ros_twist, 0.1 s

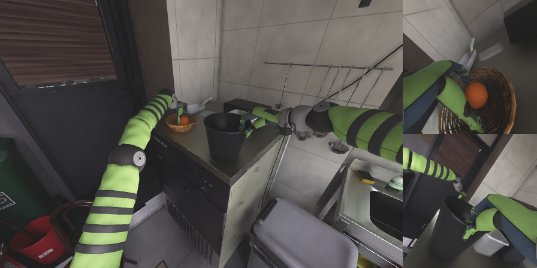R 556 -166 163, 42 32 -85, 68 51 53, 5, tips 14 27 147, 22 47 144, 7 48 144. L 908 138 59, 25 -2 -97, -95 21 -24, 112, tips 15 22 143, 23 -105 144, 6 -105 144. Camera 62 -1 443, 86 1 -50, 2 -100 0

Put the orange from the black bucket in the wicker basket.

right_twist: {linear: {x: -0.019, y: -0.010, z: 0.079}, angular: {x: 0.00, y: 0.00, z: 0.00}}
right_gripper: {position: 0.009}
right_thumb: {thumb_x: 0.000, thumb_y: 0.000, thumb_z: 0.000}
right_index: {index_x: 0.000, index_y: 0.000, index_z: 0.000}
right_middle: {middle_x: 0.000, middle_y: 0.019, middle_z: 0.001}
left_twist: {linear: {x: -0.112, y: 0.010, z: 0.175}, angular: {x: 0.00, y: 0.00, z: 0.00}}
left_gripper: {position: 0.113}
left_thumb: {thumb_x: 0.000, thumb_y: 0.000, thumb_z: 0.000}
left_index: {index_x: 0.000, index_y: 0.000, index_z: 0.000}
left_middle: {middle_x: 0.000, middle_y: 0.000, middle_z: 0.000}
